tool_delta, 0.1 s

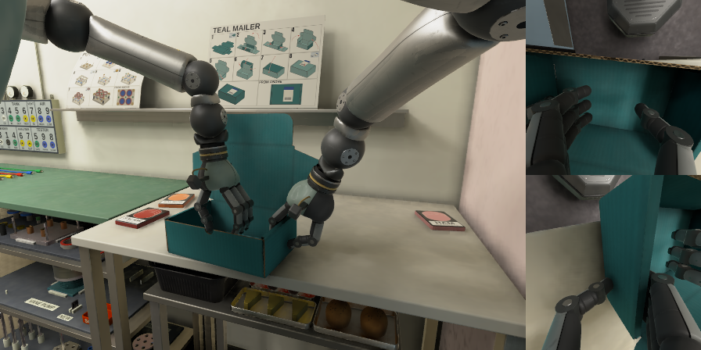R 54 277 613, -38 89 26, -81 -46 37, 4, tips 0 -8 142, 23 14 146, 0 14 146, -23 13 146. L -85 254 642, 12 99 -6, -88 13 45, 64, tips 0 41 145, 23 -40 147, 0 -41 147, -23 -39 147. Base. Camera 315, 0 21 98, 100 0 0

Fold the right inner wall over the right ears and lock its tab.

R501500501498500500496t500519489i500490496m500488496r500487495 L506473472525500500499t500501500i500501499m500501499r500499500 B500500500
